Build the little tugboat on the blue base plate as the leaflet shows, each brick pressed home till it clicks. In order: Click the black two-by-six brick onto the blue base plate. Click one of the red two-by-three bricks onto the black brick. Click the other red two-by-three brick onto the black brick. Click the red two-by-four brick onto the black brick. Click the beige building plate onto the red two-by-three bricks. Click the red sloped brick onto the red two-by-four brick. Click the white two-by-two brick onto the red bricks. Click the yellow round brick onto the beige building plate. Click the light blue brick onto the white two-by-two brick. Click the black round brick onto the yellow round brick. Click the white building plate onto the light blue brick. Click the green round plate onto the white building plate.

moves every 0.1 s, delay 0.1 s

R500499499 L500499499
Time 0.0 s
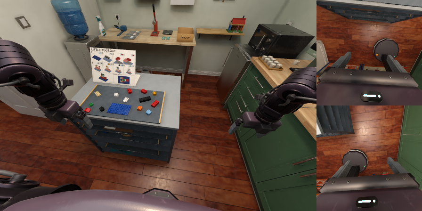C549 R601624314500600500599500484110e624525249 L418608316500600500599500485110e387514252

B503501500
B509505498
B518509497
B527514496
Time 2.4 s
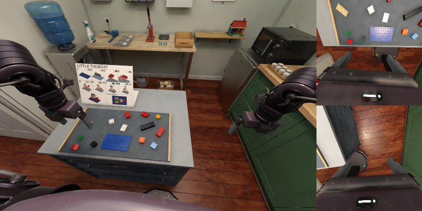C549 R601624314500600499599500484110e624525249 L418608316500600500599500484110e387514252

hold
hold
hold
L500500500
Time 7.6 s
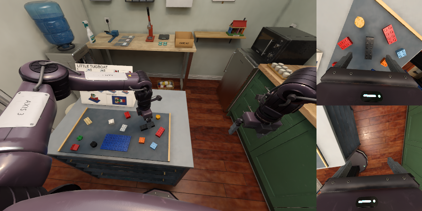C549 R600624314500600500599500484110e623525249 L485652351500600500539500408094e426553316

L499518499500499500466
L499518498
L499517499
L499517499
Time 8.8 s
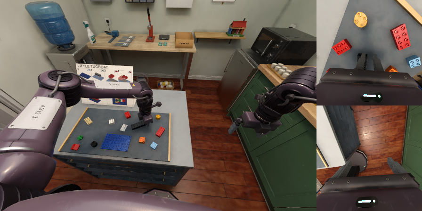C549 R601624315500600500599500484110e623525250 L484665355498600503540504408016e430560318

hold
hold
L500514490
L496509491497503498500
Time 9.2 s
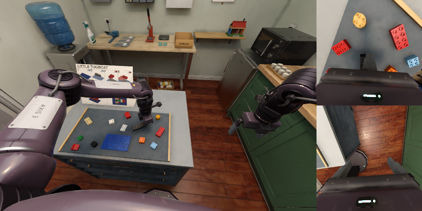C548 R601625315500600500599500484110e623525250 L484665354498600503539503408000e430560319

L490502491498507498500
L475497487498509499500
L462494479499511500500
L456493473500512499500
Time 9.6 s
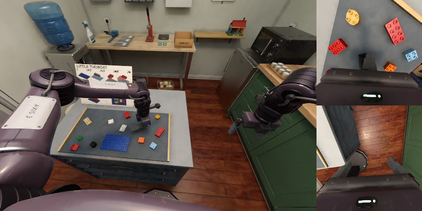C549 R600625314500600499599500484110e622525249 L480664349499600500531500405000e423558316

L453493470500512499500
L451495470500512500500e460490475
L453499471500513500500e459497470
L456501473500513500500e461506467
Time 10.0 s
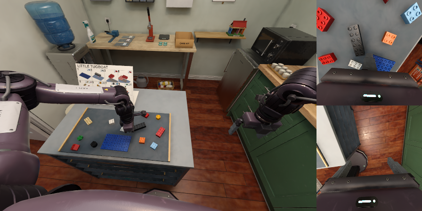C549 R601624314500600500599500484110e624525249 L463662338500600500515500401000e405554306

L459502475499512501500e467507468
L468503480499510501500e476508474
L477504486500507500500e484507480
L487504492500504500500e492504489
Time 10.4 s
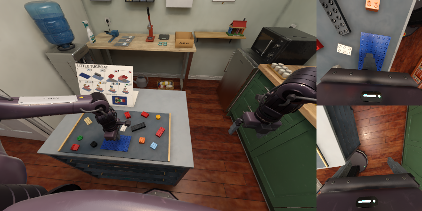C549 R601624314500600500599500484110e624525249 L444662327500600500496500400000e389557291

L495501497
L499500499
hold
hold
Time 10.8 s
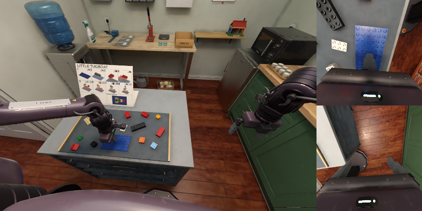C549 R601624314500600500599500484110e624525249 L439663325500600500491500400000e386557287

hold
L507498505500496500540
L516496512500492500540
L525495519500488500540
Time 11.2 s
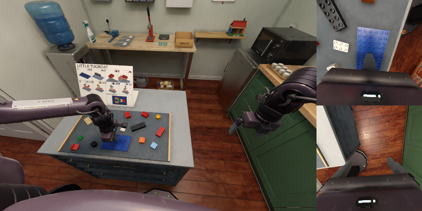C549 R601624314500600500599500484110e624525249 L442663327500600500495500400000e388557289

L531494525500485500540
L535493528500485500534
L536493529501485500500
L534495527501484500500
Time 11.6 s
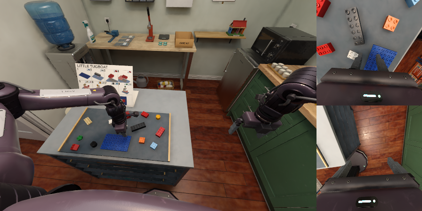C549 R601624314500600500599500484110e624525249 L455660338500600500517500401046e398558300

L531498524500485500500
L524502519500488500500
L516505513500491500500e523503513
L508504507500495500500
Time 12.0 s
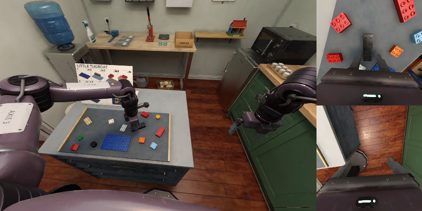C549 R600624314500600500599500484110e623525249 L468660348500600499537500407046e411560310

L503502503501498500500
hold
hold
hold
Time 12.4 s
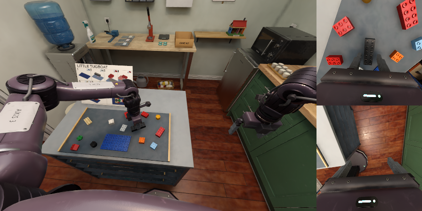C549 R601624314500600500599500484110e624525249 L470661350500600500540500408046e415560312

hold
L499509500
L499517501
L499516500
L500510499500501499460
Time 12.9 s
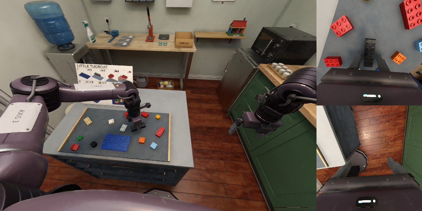C549 R601624314500600500599500484110e624525249 L469665350499600500540500408046e416562312

L500504498500500499460
L500500499500500500460
L500499499
L499499499500500500460
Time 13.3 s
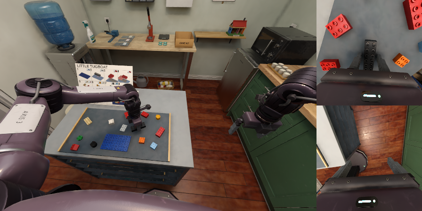C549 R601624314500600500599500484110e624525249 L469668350500600500540500408046e416563312

L499499499500500500469
L499498499
L497492497501504500500
L493486494501508500500
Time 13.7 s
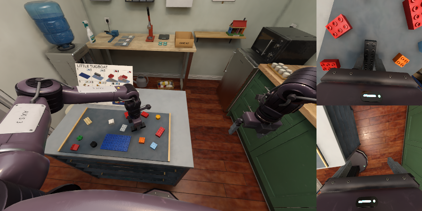C549 R601624314500600500599500484110e624525249 L469668350500600500539500408030e416563312

L483485485500512500500
L471488475499514500500
L462493468500515500500
L458496465500515500500e462492472
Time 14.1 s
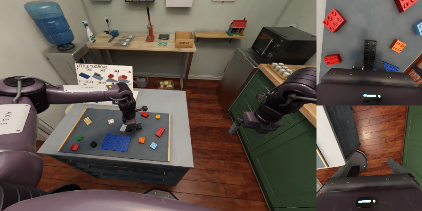C549 R600624314500600500599500484110e623525248 L462662344500600500523500403030e407559307

L460498465500515500500e467493469
L464501469500515500500
L472503476499513500500
L481504482499509500500
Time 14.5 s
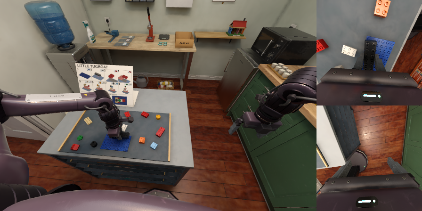C549 R601624314500600500599500484110e624525249 L445662329500600501500501400030e391557293

L489503490500505500500
L495502496
L499501498
hold
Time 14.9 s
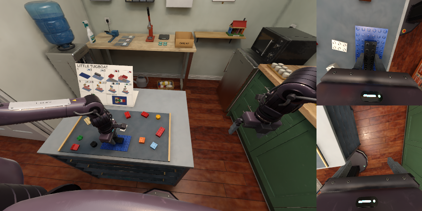C549 R601624314500600500599500484110e624525249 L439663325500600500491500400030e386557287

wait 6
L500499499
hold
hold
hold
hold
L501503499
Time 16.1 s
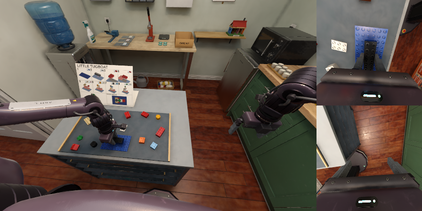C549 R601624314500600500599500484110e624525249 L440663324500600500491500400030e386558287

L502506500500501500500
L502505499
L502503499
L500501500
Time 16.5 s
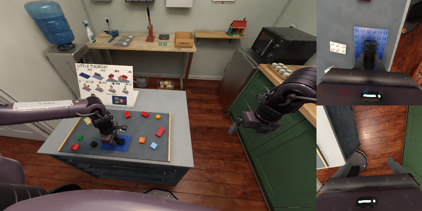C549 R601624314500600500599500484110e624525249 L440665324500600500490500401030e387558288

L497500501
L497500499
L500500497
L502500498
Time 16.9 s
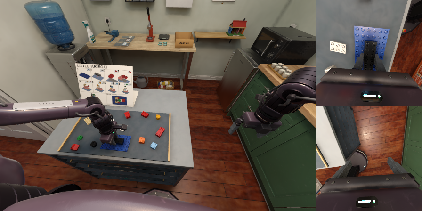C549 R601624314500600500599500484110e624525249 L440666325500600500490500401030e387558288

L502500501
L499500501
L497500499
L499500497
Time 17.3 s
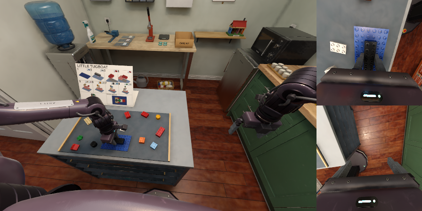C549 R601624314500600500599500484110e624525249 L440666325500600500490500401030e387558289

L502501497
L501503498
L500506499
L500510499
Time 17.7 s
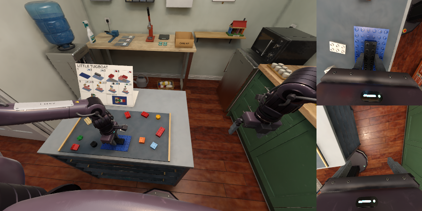C549 R601624314500600500599500484110e624525249 L440666325500600500490500401030e387559289

L499514499
L499515499
hold
L499507499
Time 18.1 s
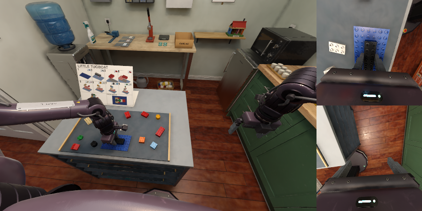C548 R601624315500600500599500484110e623525251 L440667326500600500490500401030e387559291

L499502499
L499501499
hold
hold
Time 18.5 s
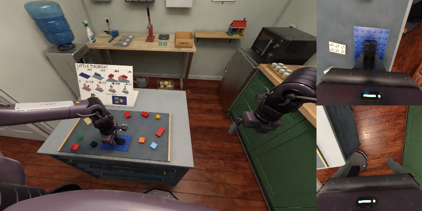C549 R601624314500600500599500484110e623525249 L440667325500600500490500401030e387559289

hold
L500501498500500500512
hold
hold
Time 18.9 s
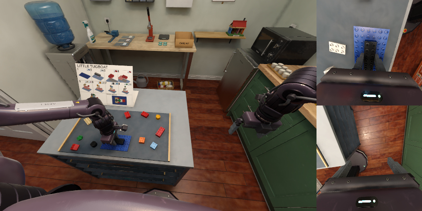C549 R601624314500600500599500484110e624525249 L440667325500600500490500401030e387559289

hold
L500498500
L500490499
L502483501500501500503
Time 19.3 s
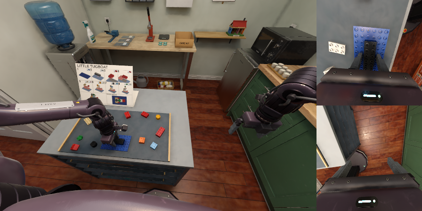C549 R601624314500600500599500484110e624525249 L440666325500600500490500401042e387559289

L510483513500503500500e510492514
L520487526500506500500e522491527
L529491537500509500500
L534495543500510500500
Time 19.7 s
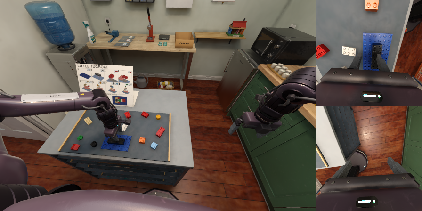C549 R601624314500600500599500484110e624525250 L446660333500600500483500401045e391556294

L536497544500511500500
L535498543500511500500
L534499544501511500500e549501529
L533501542501511500500e553502525
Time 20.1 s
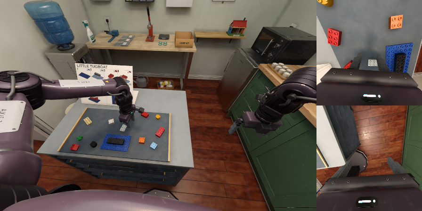C549 R601624314500600500599500484110e624525249 L462659353500600499467499406045e409555308

L532501540501512500500e553505520
L529502536500511499500e551508515
L521504528500509500500e545509510
L514504520501507500500e535507506
